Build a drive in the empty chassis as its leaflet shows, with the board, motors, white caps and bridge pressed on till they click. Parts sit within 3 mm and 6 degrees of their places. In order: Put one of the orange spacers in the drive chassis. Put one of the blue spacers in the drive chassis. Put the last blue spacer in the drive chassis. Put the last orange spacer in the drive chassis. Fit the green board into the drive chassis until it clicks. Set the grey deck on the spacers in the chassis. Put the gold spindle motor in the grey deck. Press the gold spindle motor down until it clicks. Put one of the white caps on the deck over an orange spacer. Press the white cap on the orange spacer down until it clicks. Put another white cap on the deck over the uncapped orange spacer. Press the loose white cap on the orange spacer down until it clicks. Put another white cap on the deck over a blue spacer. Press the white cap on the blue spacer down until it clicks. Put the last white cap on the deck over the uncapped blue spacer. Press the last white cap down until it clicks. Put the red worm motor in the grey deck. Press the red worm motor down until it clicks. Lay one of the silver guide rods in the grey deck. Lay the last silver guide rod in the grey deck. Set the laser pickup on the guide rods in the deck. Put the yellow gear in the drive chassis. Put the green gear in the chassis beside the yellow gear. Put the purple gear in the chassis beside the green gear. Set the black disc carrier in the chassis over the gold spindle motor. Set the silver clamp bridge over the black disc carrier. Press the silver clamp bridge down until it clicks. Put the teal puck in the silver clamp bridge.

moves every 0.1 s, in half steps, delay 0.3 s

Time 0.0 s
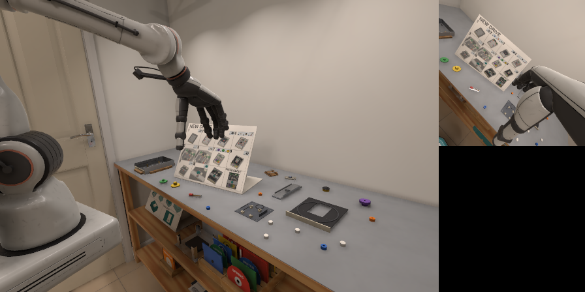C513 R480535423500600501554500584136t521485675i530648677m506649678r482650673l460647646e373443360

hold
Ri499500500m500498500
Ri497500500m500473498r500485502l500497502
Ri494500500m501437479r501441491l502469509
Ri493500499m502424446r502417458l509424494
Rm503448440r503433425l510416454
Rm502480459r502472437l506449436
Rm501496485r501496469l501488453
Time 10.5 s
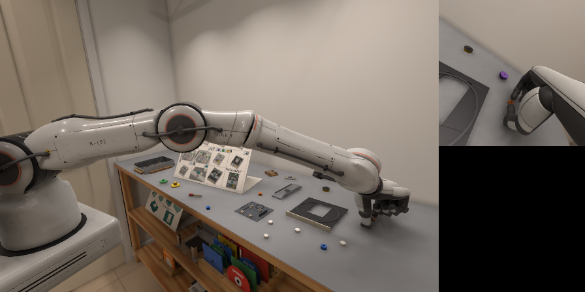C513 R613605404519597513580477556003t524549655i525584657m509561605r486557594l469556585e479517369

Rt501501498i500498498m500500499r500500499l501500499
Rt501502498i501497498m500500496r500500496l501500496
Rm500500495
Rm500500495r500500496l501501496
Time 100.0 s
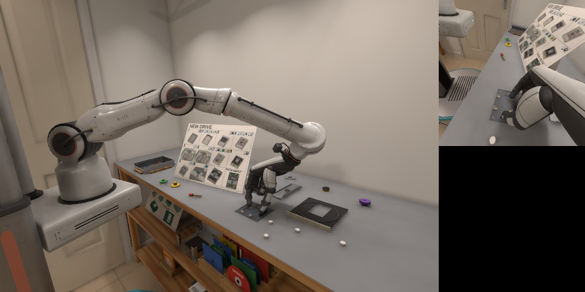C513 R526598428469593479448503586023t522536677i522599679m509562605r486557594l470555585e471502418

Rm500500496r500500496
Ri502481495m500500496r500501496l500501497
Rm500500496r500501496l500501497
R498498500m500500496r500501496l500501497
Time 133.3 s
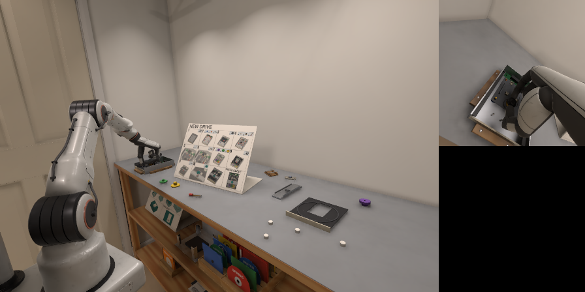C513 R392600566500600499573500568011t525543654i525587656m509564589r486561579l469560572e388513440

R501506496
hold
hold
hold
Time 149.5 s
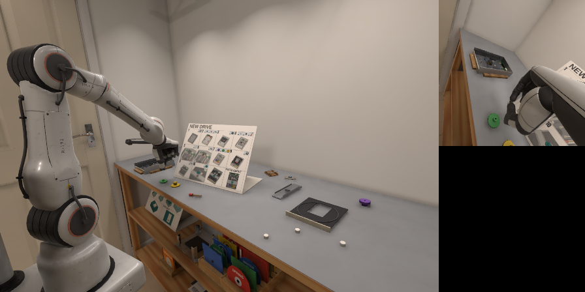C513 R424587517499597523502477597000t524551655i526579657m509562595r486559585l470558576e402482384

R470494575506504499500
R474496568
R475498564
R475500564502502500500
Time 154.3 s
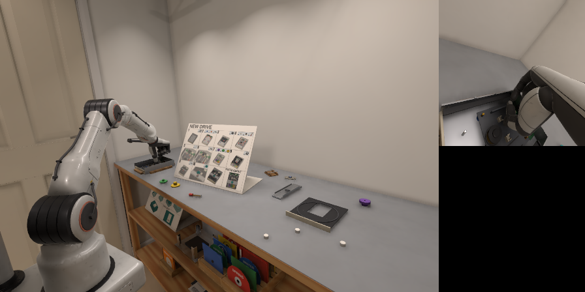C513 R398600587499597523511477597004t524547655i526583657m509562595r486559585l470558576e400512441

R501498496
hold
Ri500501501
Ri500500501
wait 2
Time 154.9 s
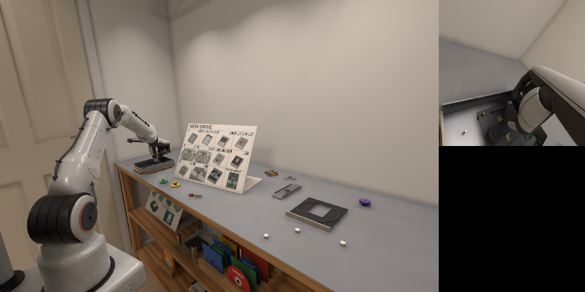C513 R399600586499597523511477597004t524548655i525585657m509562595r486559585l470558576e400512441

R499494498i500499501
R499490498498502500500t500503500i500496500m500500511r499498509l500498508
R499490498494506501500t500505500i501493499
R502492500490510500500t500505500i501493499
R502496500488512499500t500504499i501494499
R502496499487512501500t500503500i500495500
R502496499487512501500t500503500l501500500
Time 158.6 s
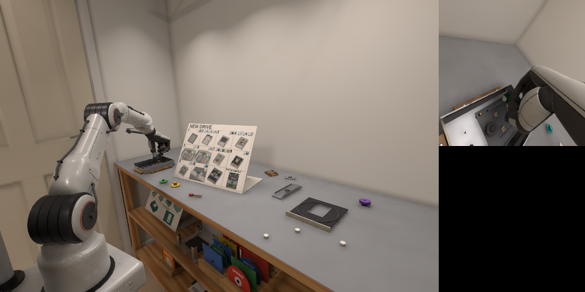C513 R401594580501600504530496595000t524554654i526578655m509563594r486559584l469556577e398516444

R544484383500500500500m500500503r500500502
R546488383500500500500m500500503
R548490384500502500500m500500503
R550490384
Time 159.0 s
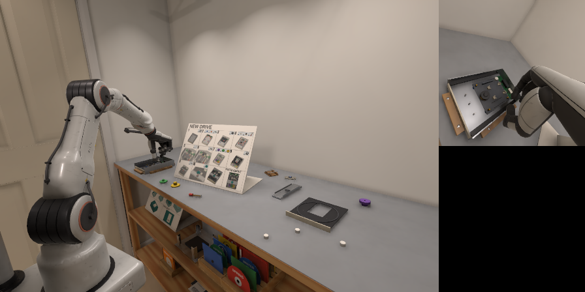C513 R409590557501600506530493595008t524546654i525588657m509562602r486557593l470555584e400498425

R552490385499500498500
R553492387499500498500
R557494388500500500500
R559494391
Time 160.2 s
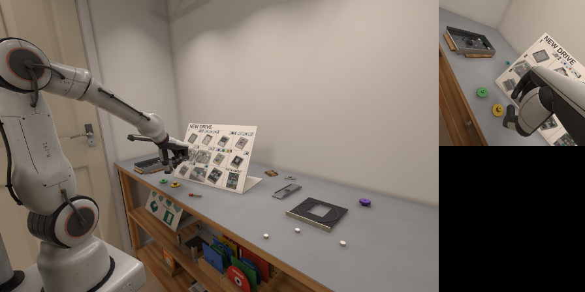C513 R443586492503599512530487594008t524546654i525588657m509562605r486557594l470555584e397482368

R562500422
R567500417
R574502413500500498500
R581502410
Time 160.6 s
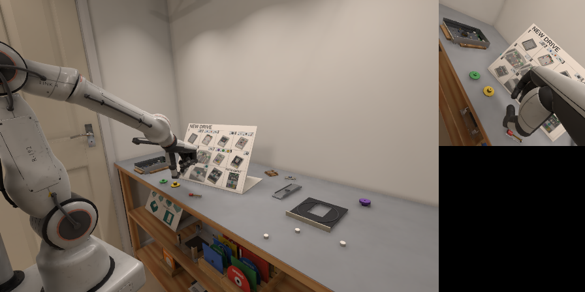C513 R454586476503599514530486594008t524546654i525588657m509562605r486557594l470555584e390483362

R588502408
R589504410500502500500
R591506411
R593506413500500498500
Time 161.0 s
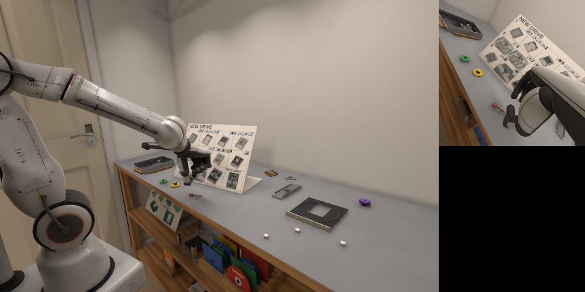C513 R470586458504599516530483594008t524546654i525588657m509562605r486557594l470555584e385483364

R594506415
R595506418
R599508419500500500500
R599508421500500498500
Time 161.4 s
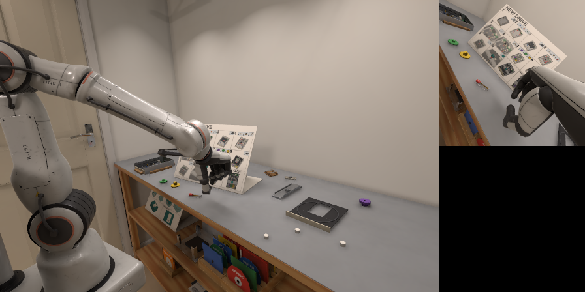C513 R487587442505598518530481593008t524546654i525588657m509562605r486557594l470555584e392482372

R599510421500502498500
R598510425
R601514427500500498500
R603516430
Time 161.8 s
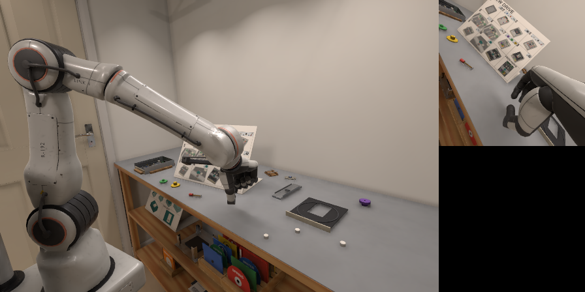C513 R510588423506598520530479593008t524546654i525588657m509562605r486557594l470555584e409482374

R603520430500502498500
R601522431500502498500
R588524439501502496500
R573526452
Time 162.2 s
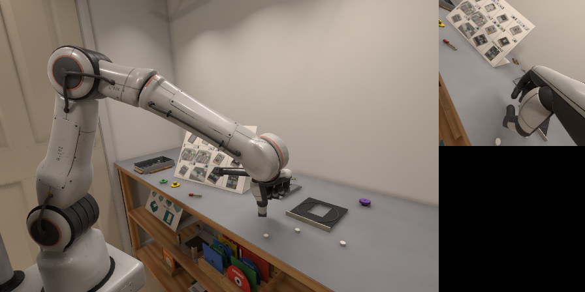C513 R532591407506598521530478593008t524546654i525588657m509562605r486557594l470555584e430487371

R551526469
R531526483500500498500
R514518491
hold
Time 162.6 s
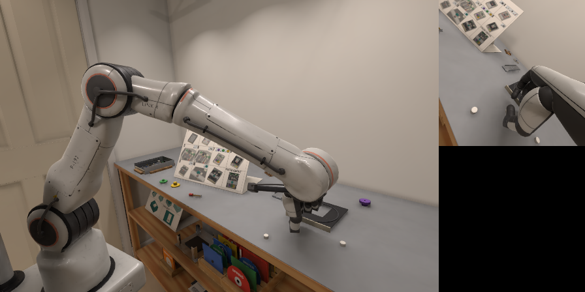C513 R549596396506597522530477592008t524546654i525588657m509562605r486557594l470555584e448497365

hold
hold
hold
hold
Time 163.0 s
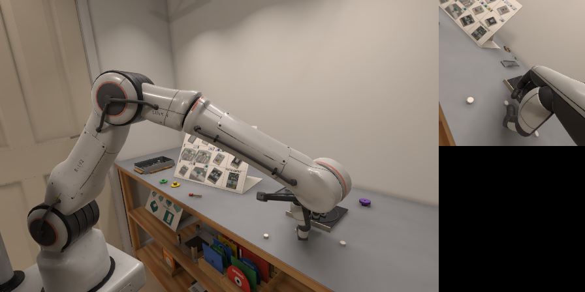C513 R553600394507597523530476592008t524546654i525588657m509562605r486557594l470555584e453501364

R498498501
R497500503
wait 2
R496498501
hold
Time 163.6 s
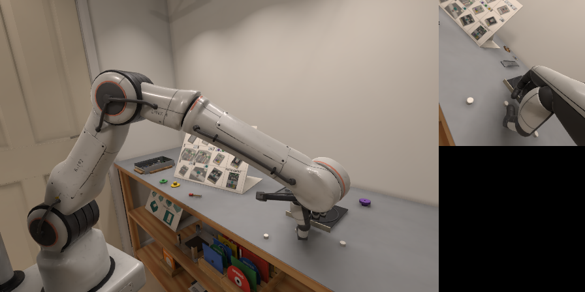C513 R553600394507597523530476592008t524546654i525588657m509562605r486557594l470555584e453500364

R497498503
R494500507
R493504511
R494506507
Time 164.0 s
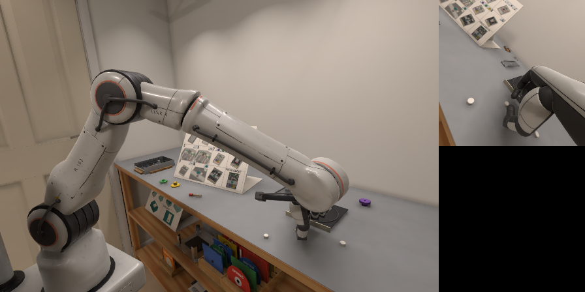C513 R553600394507597523530476592008t524546654i525588657m509562605r486557594l470555584e452500364

R497508503
R498512500
R498512500
R498510500
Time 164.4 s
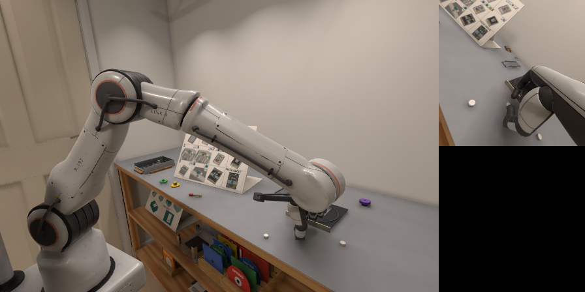C513 R552602396507597523530476592008t524546654i525588657m509562605r486557594l470555584e452500364

R498504501
hold
R498498501
Rt500504500i500496500
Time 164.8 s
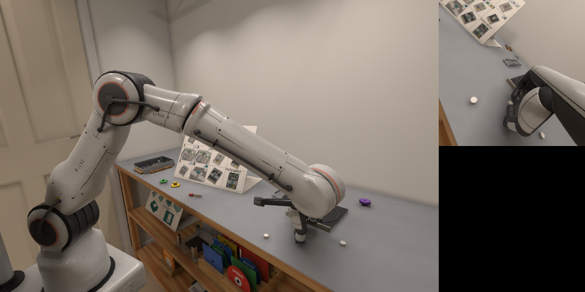C513 R552604396507597523530476592008t524546654i525588657m509562605r486557594l470555584e453501364

Rt500505500i500495500
Ri501495500
Rt500503500i501495500
Ri501495500
Rt500503500i500495500
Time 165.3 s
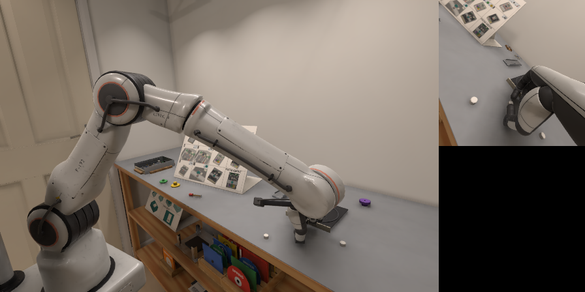C513 R552604396507597523530476592003t524549654i525585657m509562605r486557594l470555584e453501364

Rt500503500i500495500
Rt500500499i500498498
Rt501502498i501497497m500500496r500501497l501501497
Rr500500496l501501496
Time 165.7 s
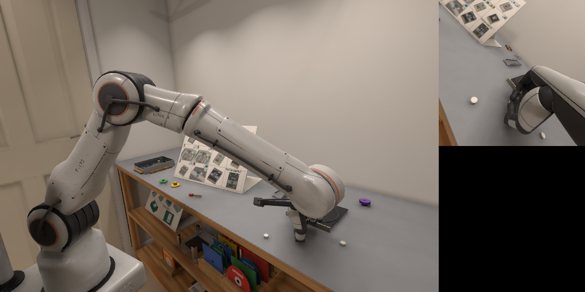C513 R552604396507597523530476592000t524552655i526580657m509562605r486557594l470555584e453501364

Rt501504499i501496499m500500495r500500496
Rm500500495r500500496l500501497
Rr500500496l500501497
Rt500503499i500496498m500500496r500501496l500501497
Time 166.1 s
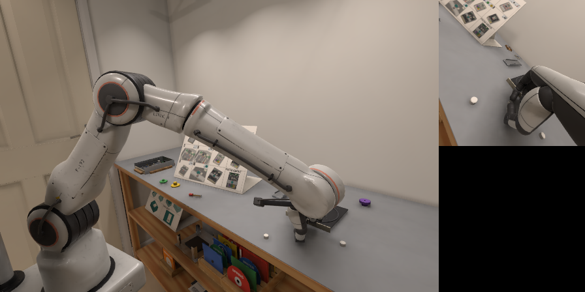C513 R552604396507597523530476592000t524551654i526580657m509562602r486557591l470556581e453501364

hold
R498494500
R498482501m500500499r499502498l501500499
R493464504
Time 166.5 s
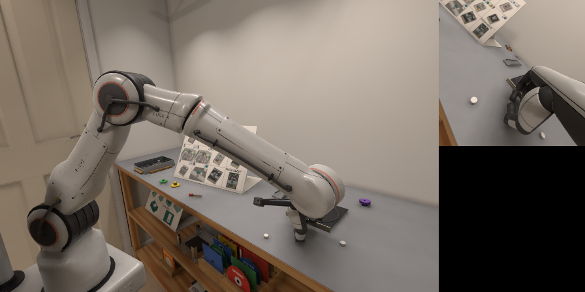C513 R552604396507597523530476592000t524552655i526579657m509562596r486557586l469557577e453501364

R482446514500502500500
R464436529500504500500
R442434546500508500500
R424438560500508500500
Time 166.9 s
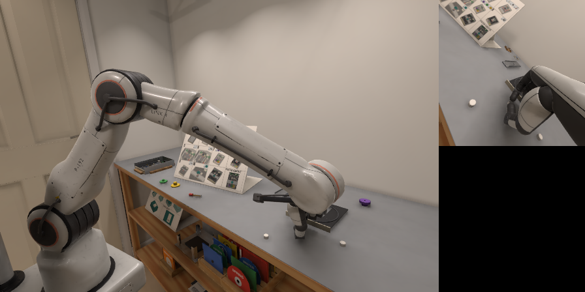C513 R552601396507597523530476592000t524551655i526579657m509562594r486559584l470558576e452499365

R413446572500508500500
R411458573500510500500
R410466575502510500500
R410470577502510500500
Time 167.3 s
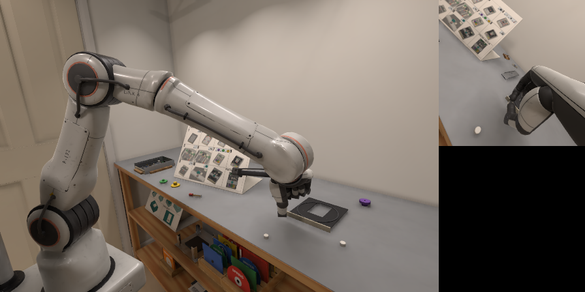C513 R540587405509597522535476591000t524551655i526579657m509562594r486559584l470558576e435490369

R411474580500510500500
R411476582502510500500
R412480584502510500500
R412482584502510500500
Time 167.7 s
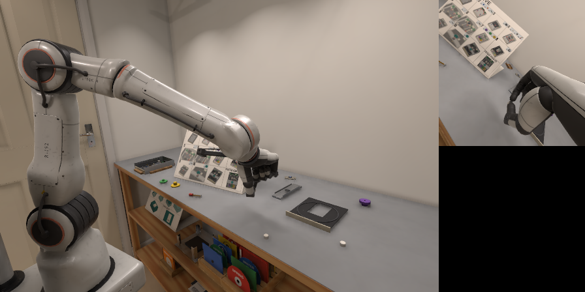C513 R521580421511597522542476588000t524552655i526579657m509562594r486559584l470558576e412483374

R414484585502510500500
R421488580502510500500
R429490576502508500500
R437492567502508500500
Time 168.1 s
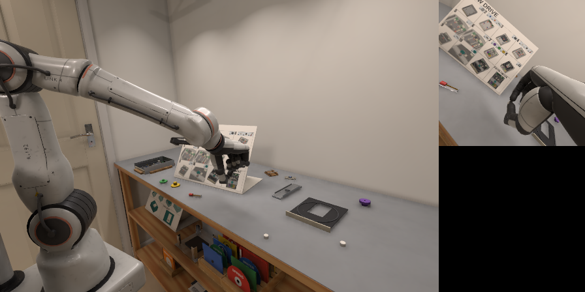C513 R502576439512597521549476584000t524552655i526579657m509562594r486559584l470558576e390482371

R447492557502506500500
R455494551502504500500
R463496545501504502500
R466496539501504502500
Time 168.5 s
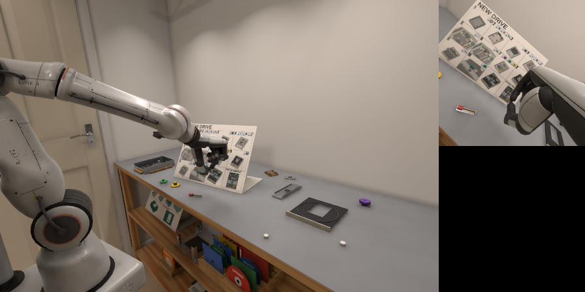C513 R486574455514597519555476580000t524552655i526579657m509562594r486559584l470558576e381484363

R471496536502504500500
R474496533502504500500
R474498531502504500500
R475498529502504500500
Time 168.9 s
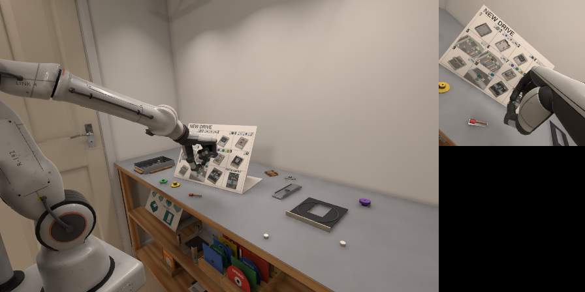C513 R477574464514597519558477578000t524551655i526579657m509562594r486559584l470558576e382485358

R477498529
R477498529502502500500
R474500531502504500500
R474500533
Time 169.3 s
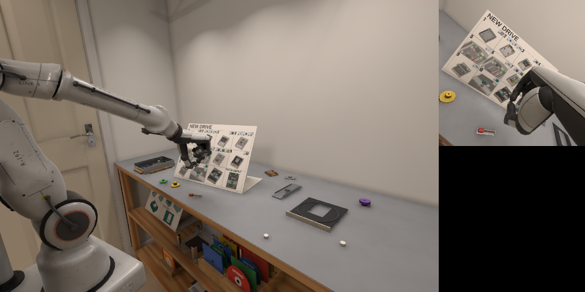C513 R472573471515597519561476576000t524552655i526579657m509562594r486559584l470558576e384485356

R473500535500504500500
R470500540500506500500
R464500547502506500500
R458500558502506500500
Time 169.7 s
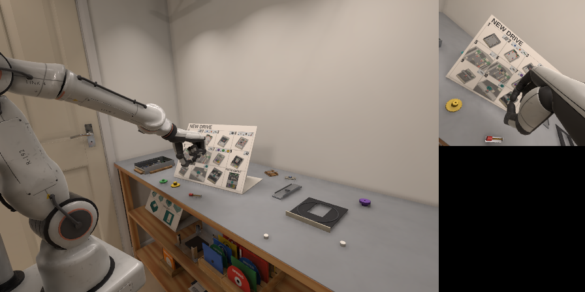C513 R467573478515597519562476574000t524552655i526579657m509562594r486559584l470558576e388484356

R450502572502508500500
R442504589500510500500
R436506598500510500500
R435506602502510500500
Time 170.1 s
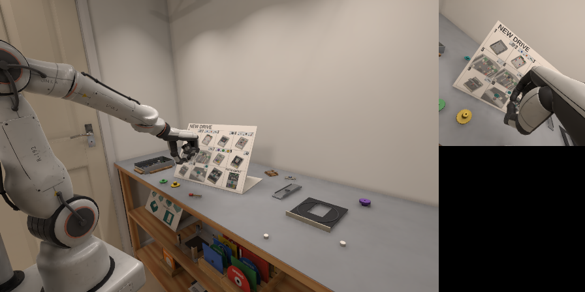C513 R459573488516597518566476571000t524552655i526579657m509562594r486559584l470558576e393483360

R437508602502510500500
R439512603502510500500
R441514603502510500500
R441514603502510499500
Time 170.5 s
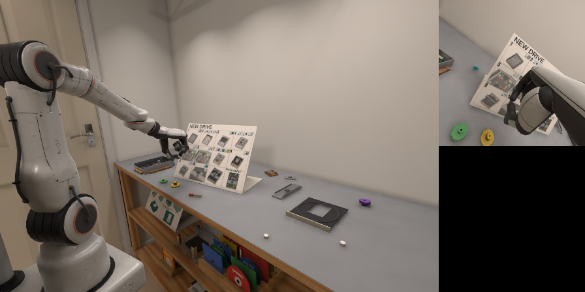C513 R446575508518597516571476566000t524552655i526579657m509562594r486559584l470558576e400482377

R443518602502510499500
R445522602502510500500
R448526605502510500500
R451530603504508499500
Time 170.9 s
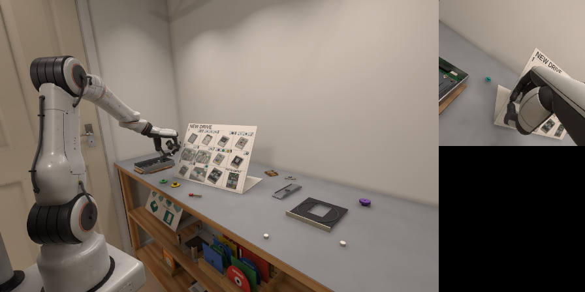C513 R432578531520597514577475559000t524552655i526579657m509562594r486559584l470558576e399486401

R452538600504508499500
R456544590502508499500
R467550570502506500500
R479548546504504501500
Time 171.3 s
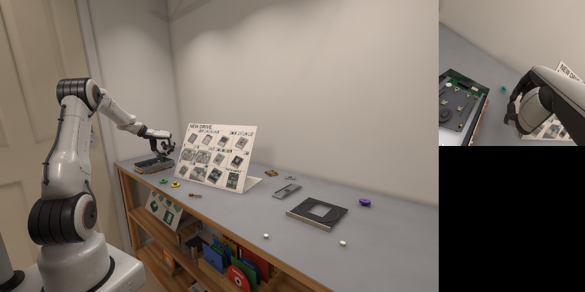C513 R421584553521597513581475553000t524552655i526579657m509562594r486559584l470558576e394498425

R490536524
R498522510
R502508500
hold
